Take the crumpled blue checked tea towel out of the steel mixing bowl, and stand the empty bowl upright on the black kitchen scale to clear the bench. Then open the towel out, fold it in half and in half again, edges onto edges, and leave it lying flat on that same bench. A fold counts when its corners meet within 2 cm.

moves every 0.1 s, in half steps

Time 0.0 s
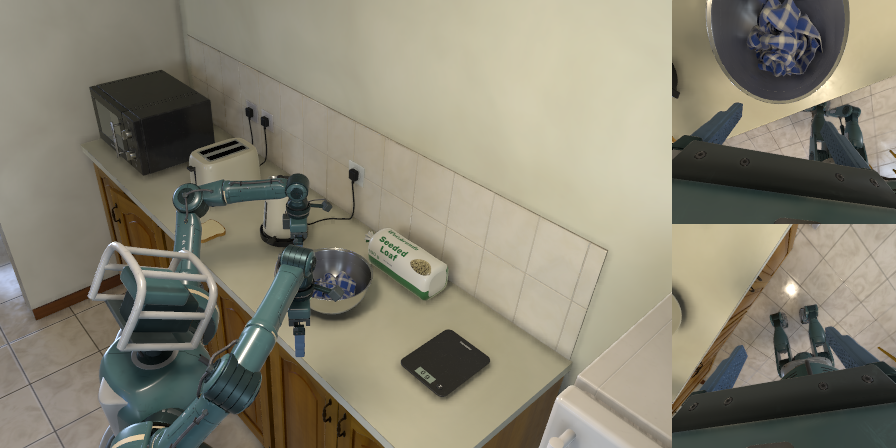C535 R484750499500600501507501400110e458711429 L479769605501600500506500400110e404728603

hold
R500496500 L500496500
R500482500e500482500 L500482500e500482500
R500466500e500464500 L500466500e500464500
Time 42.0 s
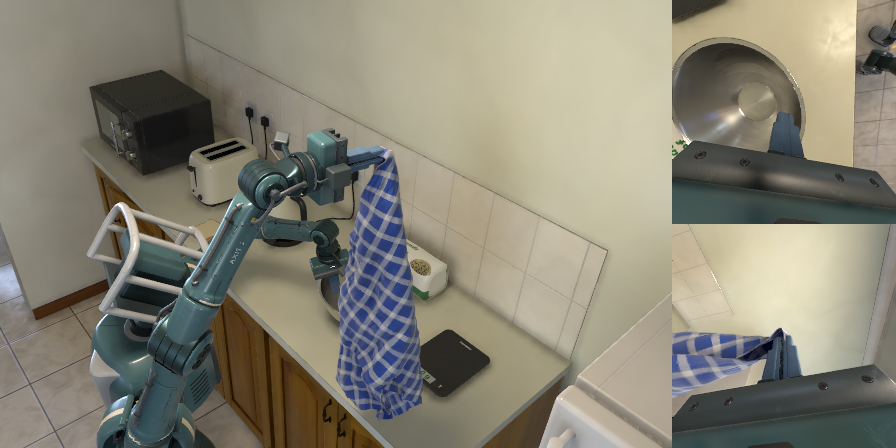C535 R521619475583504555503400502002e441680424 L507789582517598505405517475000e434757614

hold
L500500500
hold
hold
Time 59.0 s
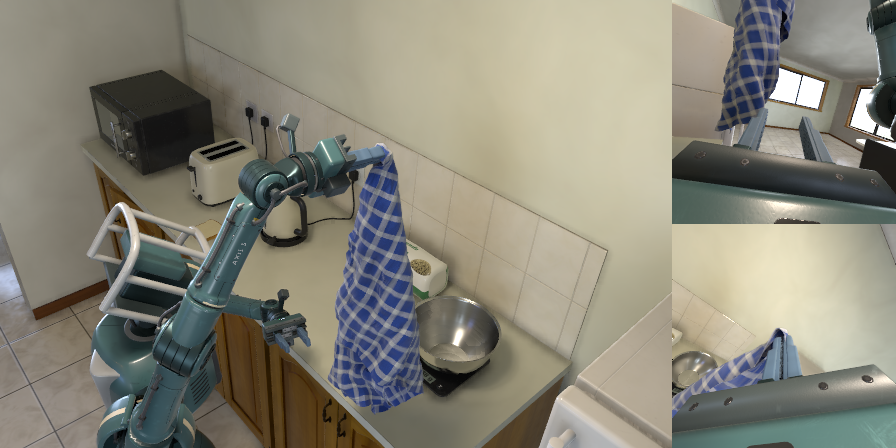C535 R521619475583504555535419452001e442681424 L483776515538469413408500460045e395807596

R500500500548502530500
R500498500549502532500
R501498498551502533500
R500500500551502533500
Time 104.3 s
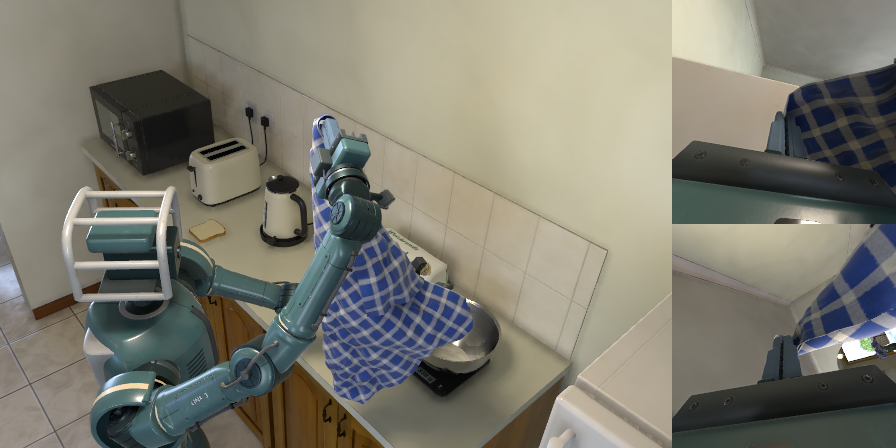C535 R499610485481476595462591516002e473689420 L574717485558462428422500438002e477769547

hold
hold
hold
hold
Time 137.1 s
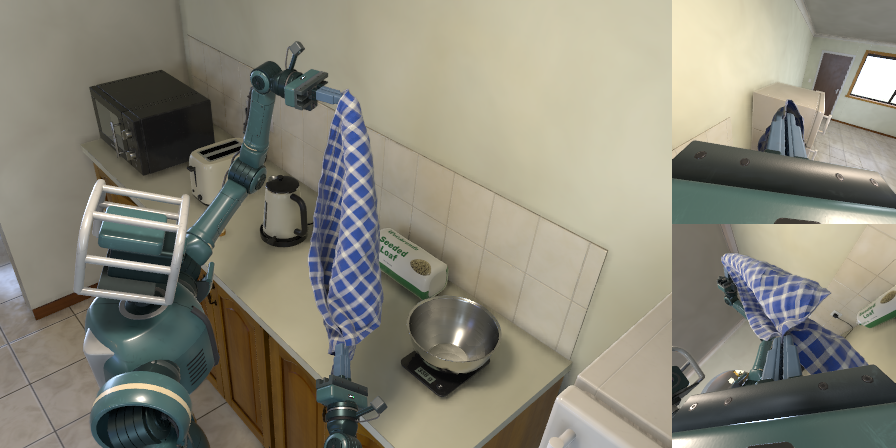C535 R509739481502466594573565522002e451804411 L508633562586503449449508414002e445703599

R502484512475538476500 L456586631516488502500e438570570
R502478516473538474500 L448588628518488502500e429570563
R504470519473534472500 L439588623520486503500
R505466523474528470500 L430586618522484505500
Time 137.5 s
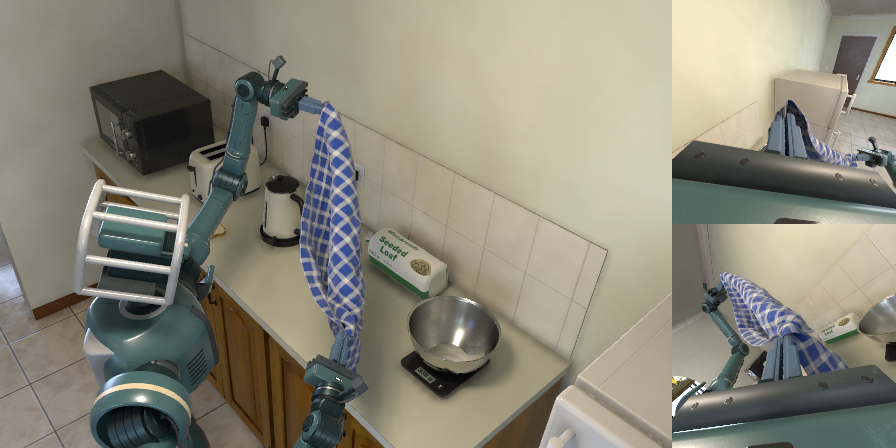C535 R509734484522481596585551491002e453800403 L497651589590510458457518412002e431717612

R504462529473506464500 L423584609525484507500
R505458535467486457500 L415584604527486508500
R505456541466476455500 L411580593529486508500
R502452547464474455500 L408576586531486510500
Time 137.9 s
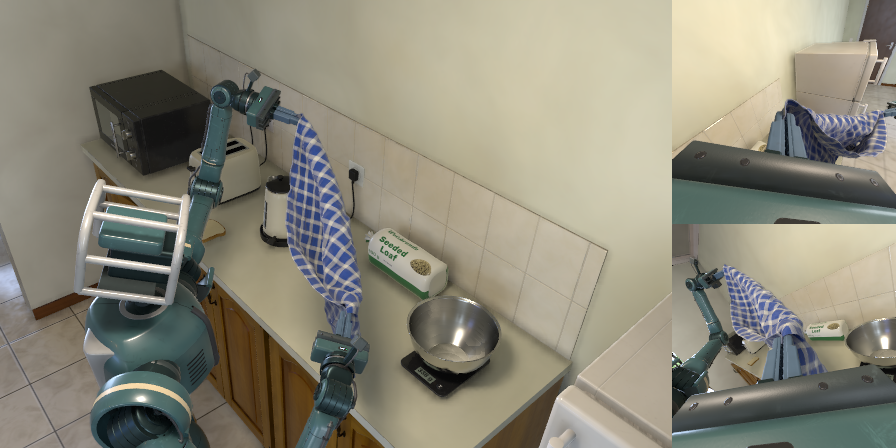C535 R510725492510499600597521491002e469787404 L479669610593521472466534413002e412729618

R497450550464474455500 L401570576533486512500
R497452550465476457500 L402564566534488517500
R500456546467476457500 L404556556534490519500
R501460538469478460500 L409548548534492519500
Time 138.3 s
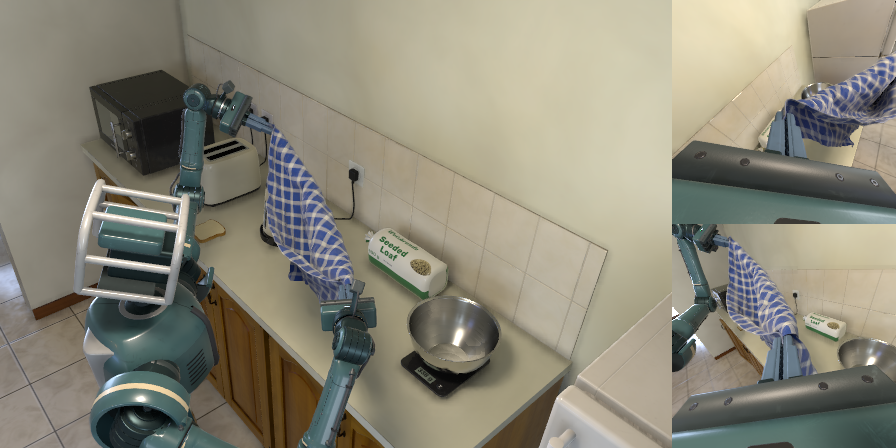C535 R510716502495523597599489508002e484766412 L458682623592537486468551420002e399735619

R502468529476482469500 L425536534528494516500
R501476520483488478500 L449524519520496513500
R502482514486490482500 L462518513515496510500
R502482512488490482500e505474511 L464516511513496510500e476500497
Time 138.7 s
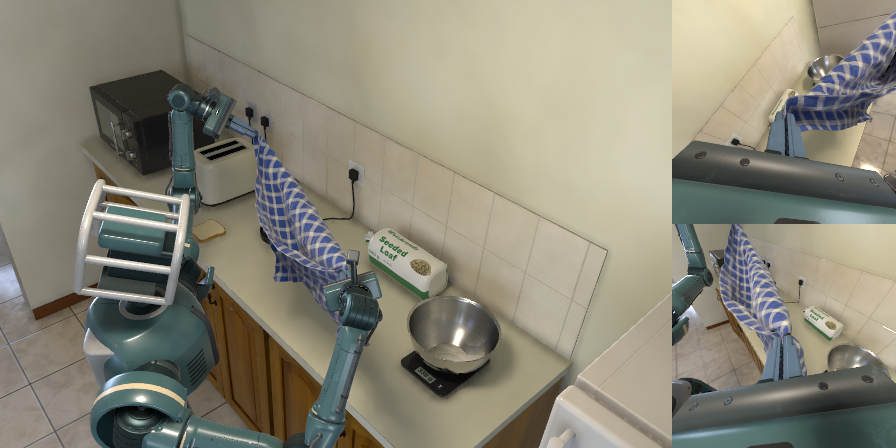C535 R510711507491537593595475519002e489752418 L447687627589546495465559427002e396736618

R502480518487490480500e511446524 L456518514517496512500e451496489
R501472526479486475500e509426536 L442520514524498517500e428488480
R502464531474482468500 L429520515530498520500e413484474
R502462533474482466500 L428520510529498522500e410476468
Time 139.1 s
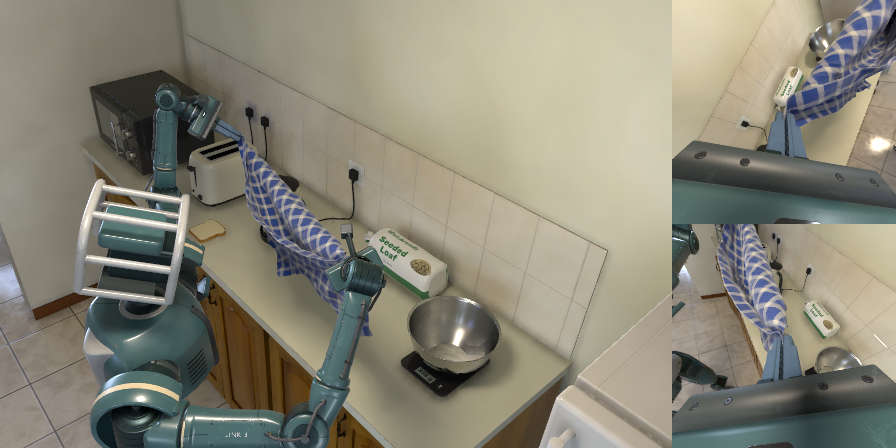C535 R510705512490552585586462534002e491738425 L435691630582557506459566437002e382734615

R504462531476482469500 L432518507527498524500e418474465
R504466529478484471500 L439516504525498526500e426474462
R504470527479486473500 L447512503523500523500e438474463
R501472524481488475500 L456510500521502523500e452476467
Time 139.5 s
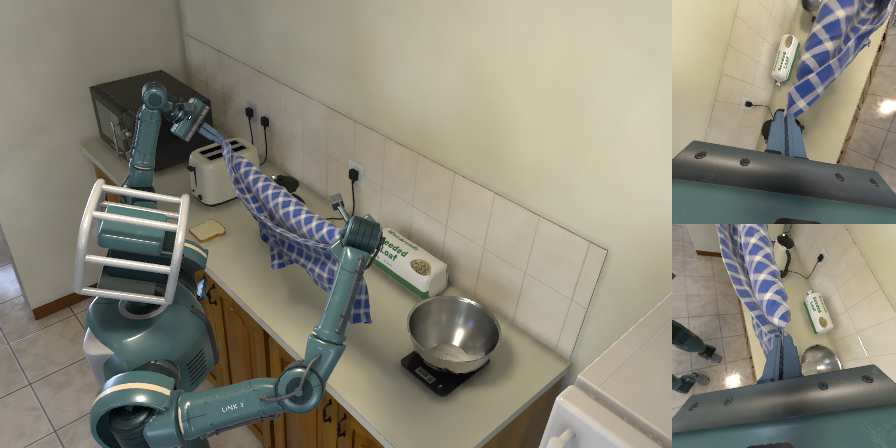C535 R511698519492567574572452551002e489720435 L423694631571568518448568448002e367729608

R501476520485490480500 L464508499516500518500e458478468
R500486512491494489500 L480504499509500511500e476488481
R501494504499498496500
R502500498 L500500500
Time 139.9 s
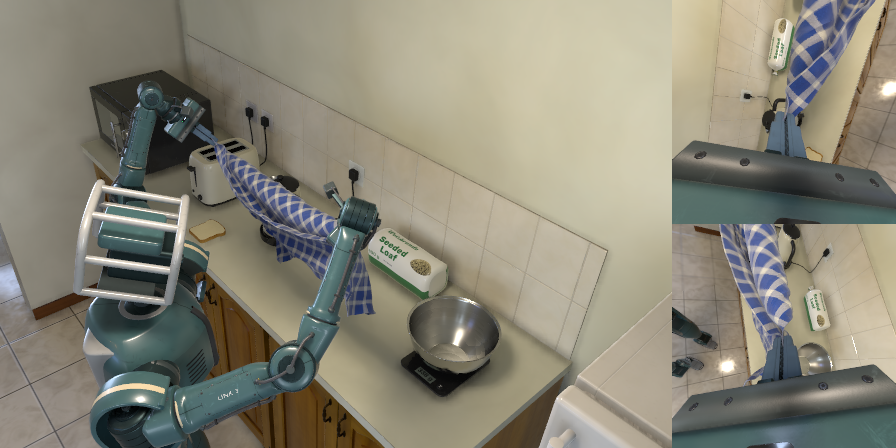C535 R511695521495571570566450556002e485712441 L419695631566572522443567452002e361726603

hold
hold
hold
R500500500 E508502
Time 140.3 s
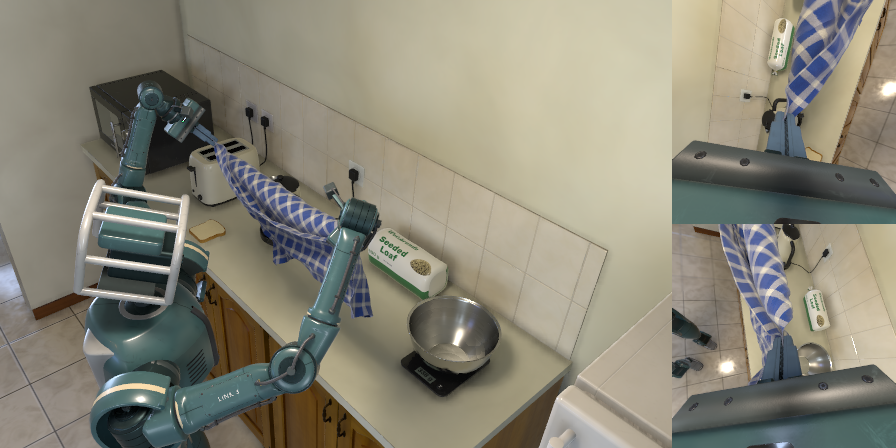C535 R511695521495571570567450555002e486712440 L419695631566572522443567452002e361726603

E531509
E565518
E598527
E621533
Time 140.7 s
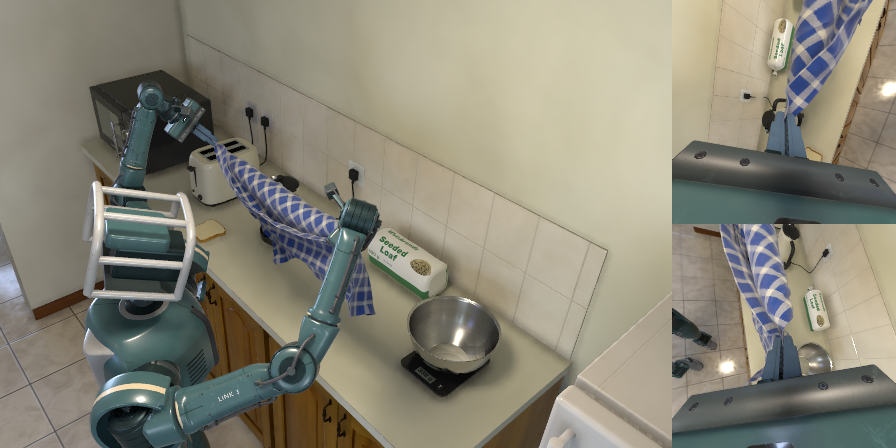C535 R511695521495571570567450555002e486712440 L419695631566572522443567452002e361726603

E625534
E612531
E583523
hold
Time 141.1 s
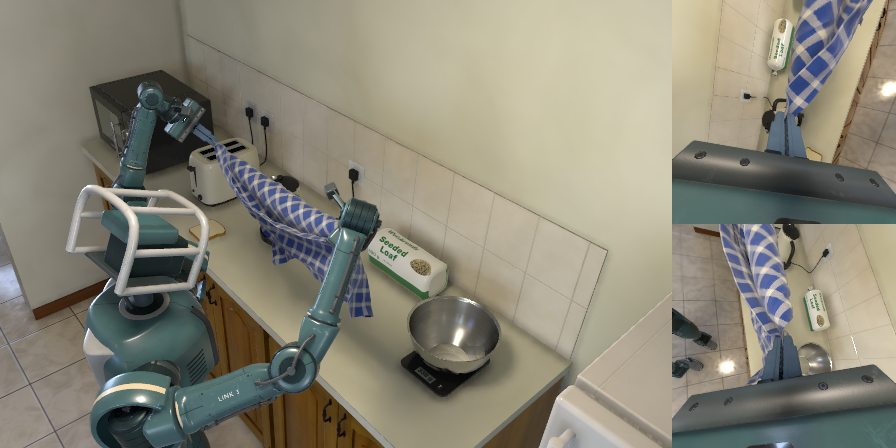C535 R511695521495571570567450555002e486712440 L419695631566572522443567452002e361726604

hold
hold
hold
hold
hold
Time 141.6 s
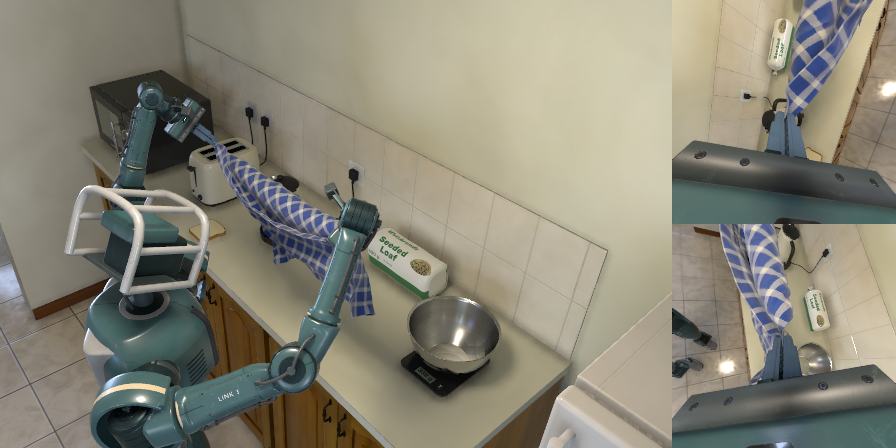C535 R511695521495571570567450555002e486712440 L419695631566572522443567452002e361726604

hold
hold
hold
hold
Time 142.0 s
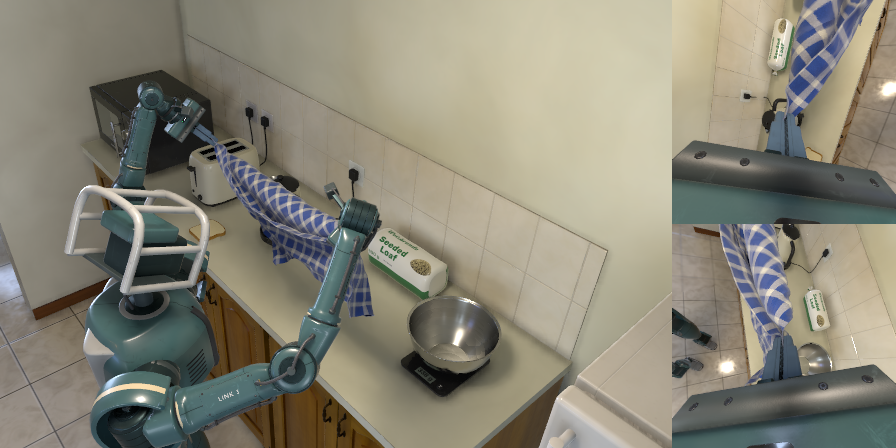C535 R511695521495571570567450555002e486712440 L419695631566572522443567452002e361726604

hold
hold
hold
R497510505504498505500 L511488488494502499500e494484492
R493520508512496511500 L523474477488506497500e489464483
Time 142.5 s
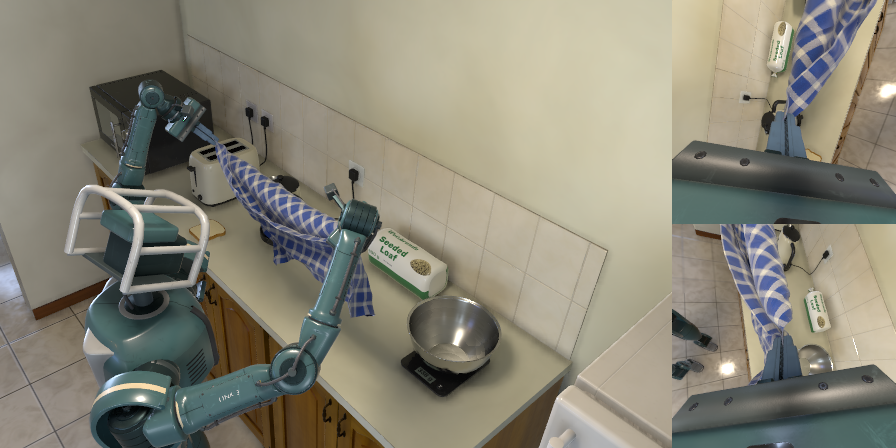C535 R510697522493570571567451555002e486713440 L420693629567572519443566451002e361725603

R497530500515496516500 L530462466483508495500e489446476
R506534485518496519500 L531456462482508494500e490438472
R516542475517494522500 L536450459479508493500e496438472
R522552467519494524500 L539448456477508493500e510446484
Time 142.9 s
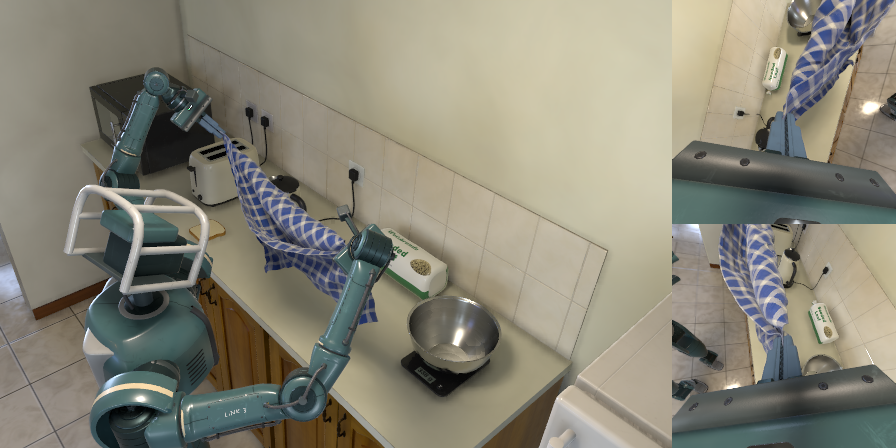C535 R512704518481558579572454551002e490726436 L427684621570571505442561445002e359712598

R522564467521492524500 L545446454477510493500e525454496
R518572471523492525500 L548444451474512493500e535456503
R511582476524492527500 L549440449471512492500e543458506
R504586482524494527500 L547438447471512492500
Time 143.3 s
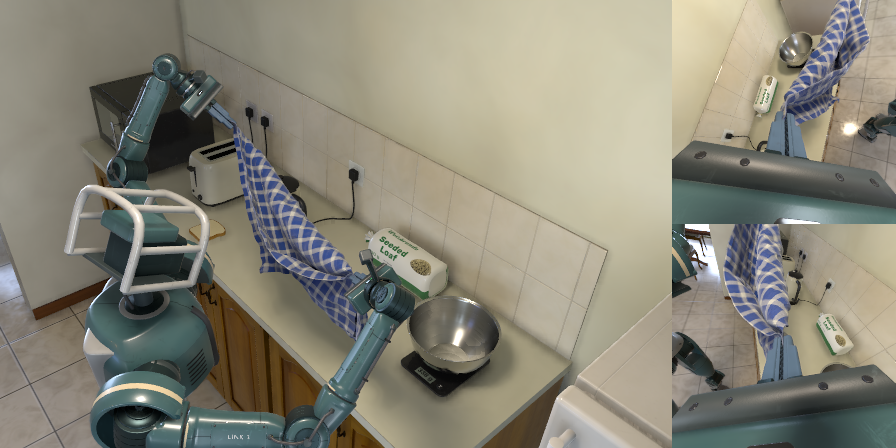C535 R516720512468540586578459548002e491746430 L437672611573567486441553439002e366702597

R495594494525494529500 L549436446471512492500
R485600504525492531500 L554432442470512491500
R475598517525490531500 L554432442470512491500e553468506
R465596530526492530500 L555430441469512489500e561476513
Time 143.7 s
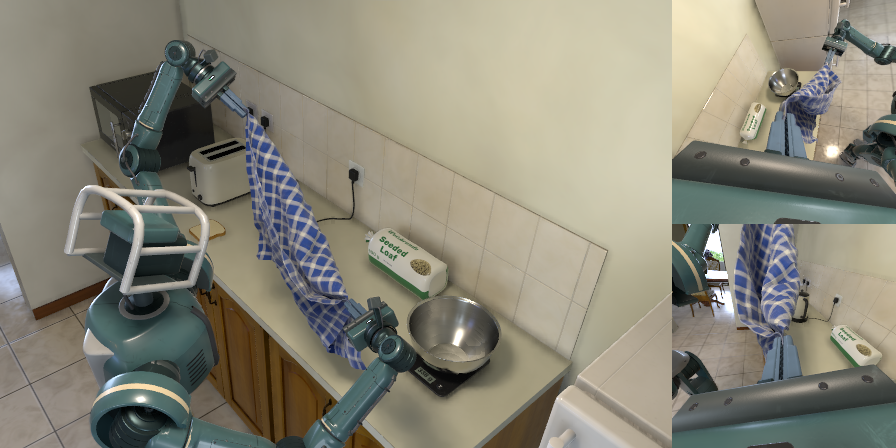C535 R512741514457515589583469545002e484770429 L448658599575558466438543435002e376693597

R457586542526494530500 L554432442467512490500e565480515
R449576551526492530500 L554432442467512490500e566482512
R445558556526492530500 L552432443470512491500e565484507
R443546560525492531500 L552432443470512491500e565484505
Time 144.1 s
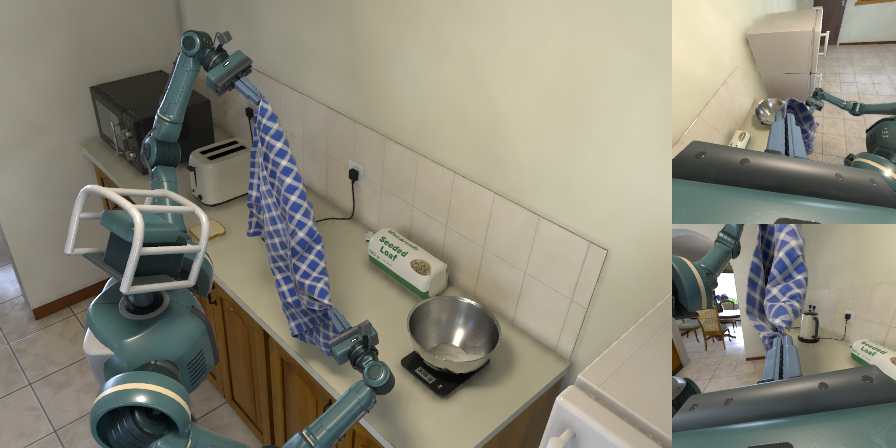C535 R502755525452488587587478545002e472788436 L459643587574543449434532432002e390688599

R443528560524494530500 L552434443470512491500e564486500
R445514559525494529500 L551436445470512491500e562488497
R452500556524494527500 L547438447471512492500e558488492
R459490551523494525500 L544440450471510492500e555488492
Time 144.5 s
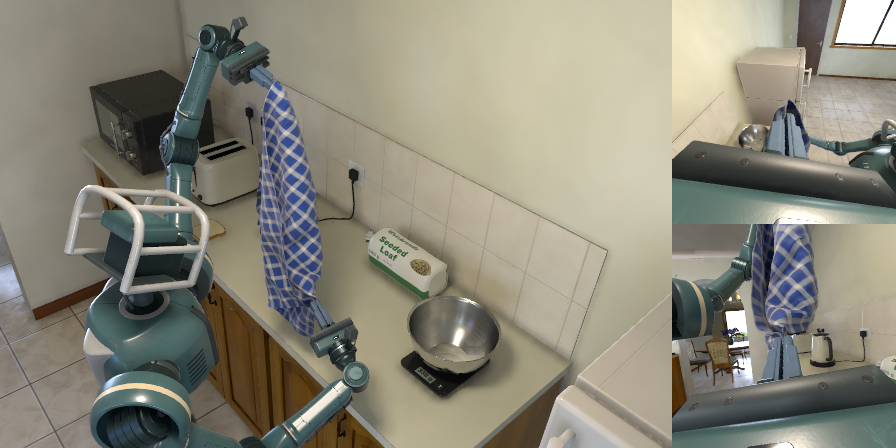C535 R491758537453463580588488546002e460797447 L469630575571527435429521432002e403685598

R464482544520494525500e467510539 L543442451474510493500e552490492
R469476538519494524500e477504526 L541446455477510493500e548492490
R474474531519494524500e483502521 L539450456478510492500e547492488
R479480525516496520500e485504520 L536456461479508493500e544496488
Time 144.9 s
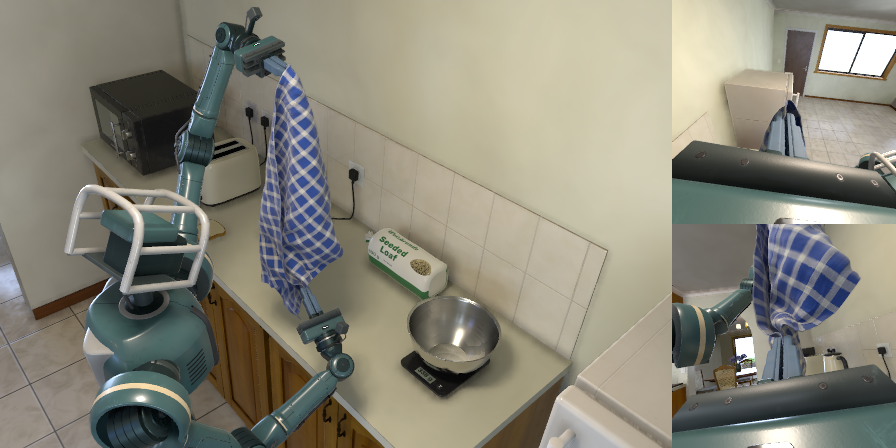C535 R485753544458445572587497548002e454798454 L478620566567512427426513434002e414682596

R482496519515496516500e487504513 L530460466481506495500e541496488
R487512513514496514500e489504509 L526464472483506495500e534496488
R495516507507498509500e492504503 L515480483490504497500e519498492
Re497502500 L505492493
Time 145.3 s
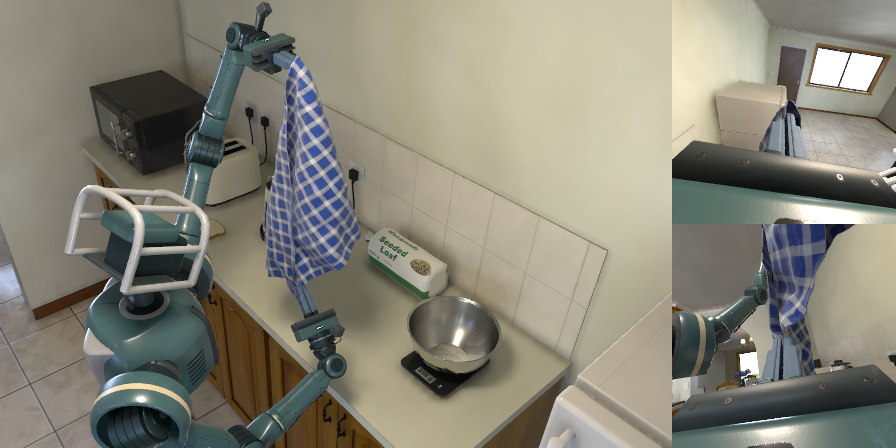C535 R483755547462436566587500550002e452798457 L482614561565504424424509436002e421681593

hold
hold
hold
hold
